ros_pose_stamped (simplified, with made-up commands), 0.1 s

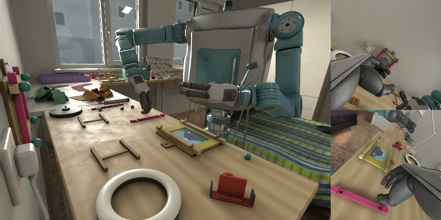R 425 -175 66, -15 0 -99, 47 88 -7, 25, tips 15 27 124, 24 67 126, 6 67 125. L 479 51 192, 0 -100 0, -100 0 0, 28, tips 15 -26 124, 24 -68 125, 7 -68 125. Base. Camera 927 299 275, -77 -56 -30, -60 80 4
right_pose: {position: {x: 0.4252, y: -0.1753, z: 0.0655}, orientation: {x: -0.244, y: -0.967, z: 0.017, w: 0.071}}
right_gripper: {position: 0.0254}
right_thumb: {thumb_x: 0.0145, thumb_y: 0.0267, thumb_z: 0.1243}
right_index: {index_x: 0.0237, index_y: 0.0669, index_z: 0.1256}
right_middle: {middle_x: 0.0061, middle_y: 0.0673, middle_z: 0.1254}
left_pose: {position: {x: 0.4792, y: 0.0513, z: 0.1916}, orientation: {x: 0.498, y: -0.503, z: 0.500, w: 0.500}}
left_gripper: {position: 0.0279}
left_thumb: {thumb_x: 0.0153, thumb_y: -0.0255, thumb_z: 0.1243}
left_index: {index_x: 0.0239, index_y: -0.0683, index_z: 0.1253}
left_middle: {middle_x: 0.0065, middle_y: -0.0685, middle_z: 0.1251}
base: {forward: 0.0000, left: 0.0000, turn_left: 0.000}

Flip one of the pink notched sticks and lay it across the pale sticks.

right_pose: {position: {x: 0.4182, y: -0.1966, z: 0.0614}, orientation: {x: -0.167, y: -0.986, z: 0.001, w: 0.017}}
right_gripper: {position: 0.0256}
right_thumb: {thumb_x: 0.0147, thumb_y: 0.0265, thumb_z: 0.1243}
right_index: {index_x: 0.0236, index_y: 0.0670, index_z: 0.1256}
right_middle: {middle_x: 0.0061, middle_y: 0.0674, middle_z: 0.1254}
left_pose: {position: {x: 0.4793, y: 0.0514, z: 0.1912}, orientation: {x: 0.498, y: -0.503, z: 0.499, w: 0.500}}
left_gripper: {position: 0.0281}
left_thumb: {thumb_x: 0.0151, thumb_y: -0.0262, thumb_z: 0.1244}
left_index: {index_x: 0.0236, index_y: -0.0689, index_z: 0.1253}
left_middle: {middle_x: 0.0065, middle_y: -0.0690, middle_z: 0.1254}
